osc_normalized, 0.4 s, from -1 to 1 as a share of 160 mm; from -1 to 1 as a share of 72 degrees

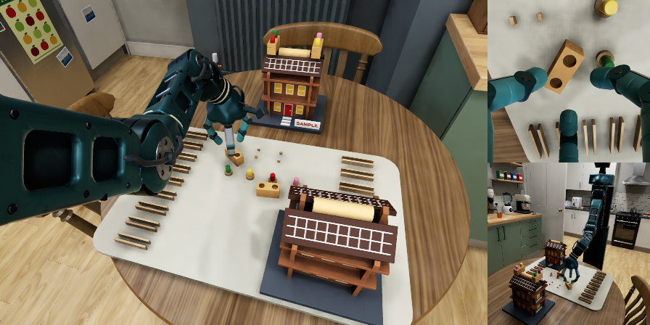R 619 -23 80, 0 0 -100, -73 69 0, 46, tips 0 -31 153, 27 16 152, -27 16 152. Base. Camera 100 -176 588, 66 15 -74, 17 -98 -5

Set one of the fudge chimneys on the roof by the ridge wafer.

[0.000, -0.001, -0.182, 0.000, 0.000, 0.000, 0.48, 0.000, 0.031, 0.000, -0.026, -0.017, 0.000, 0.025, -0.010, 0.000, 0.000, 0.000, 0.000]
